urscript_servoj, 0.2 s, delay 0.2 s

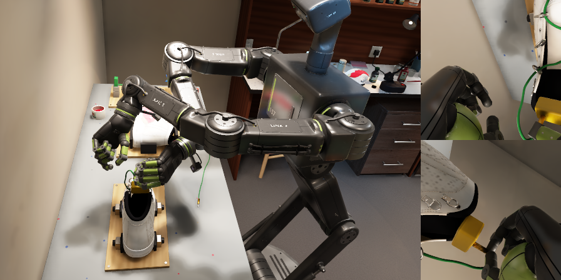R joints 94 11 -114 106 -1 -66 25, 558 72 1047, 96 -19 -20, 18 98 -7, 0, tips 17 39 107, 19 52 109, 7 44 67, -10 42 60, -22 40 54. L joints 89 -9 -88 52 44 -101 -13, 600 37 1052, 14 90 -41, -65 40 65, 5, tips 18 -32 106, 18 -62 108, 7 -43 74, -10 -40 66, -21 -39 59. Torso joints 454. Base. Camera 655 782 1657, -33 -76 -56, -94 32 11
servoj([1.6442, 0.1909, -1.9955, 1.8567, -0.0117, -1.1535, 0.4342]) # right
rq_move(255) # right
set_thumb([0.017, 0.039, 0.107]) # right
set_index([0.019, 0.052, 0.109]) # right
set_middle([0.007, 0.044, 0.067]) # right
set_ring([-0.010, 0.042, 0.060]) # right
set_little([-0.022, 0.040, 0.054]) # right
servoj([1.5504, -0.1490, -1.5305, 0.9125, 0.7693, -1.7556, -0.2331]) # left
rq_move(241) # left
set_thumb([0.018, -0.032, 0.106]) # left
set_index([0.018, -0.062, 0.108]) # left
set_middle([0.007, -0.043, 0.074]) # left
set_ring([-0.010, -0.040, 0.066]) # left
set_little([-0.021, -0.039, 0.059]) # left
set_torso([0.454])
set_base([0.000, 0.000, 0.0000])

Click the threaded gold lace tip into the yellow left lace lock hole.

servoj([1.6450, 0.1915, -1.9958, 1.8575, -0.0095, -1.1527, 0.4331]) # right
rq_move(234) # right
set_thumb([0.018, 0.029, 0.108]) # right
set_index([0.018, 0.064, 0.108]) # right
set_middle([0.007, 0.044, 0.071]) # right
set_ring([-0.010, 0.040, 0.065]) # right
set_little([-0.021, 0.039, 0.059]) # right
rq_move(239) # left
set_base([0.000, 0.000, -0.0001])
